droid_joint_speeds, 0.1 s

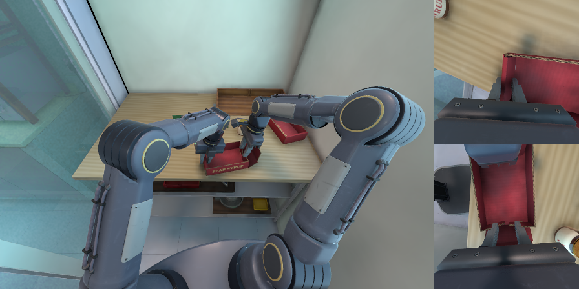R joints 11 25 8 96 -13 59 -86, 472 -239 55, 1 21 -98, 100 -2 1, 36. L joints -44 58 -9 71 -19 74 46, 474 -67 32, 1 23 -97, -1 -97 -24, 21. Torso joints 395. Base. Camera 48 -19 607, 65 -15 -74, -23 -97 0

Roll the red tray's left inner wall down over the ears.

[0.00, 0.00, 0.00, 0.00, 0.00, 0.00, 0.00, 0.67, 0.29, -0.37, 0.20, 0.39, 0.24, -0.55, -0.20, 0.85, 0.000, 0.000, 0.000, 0.00]
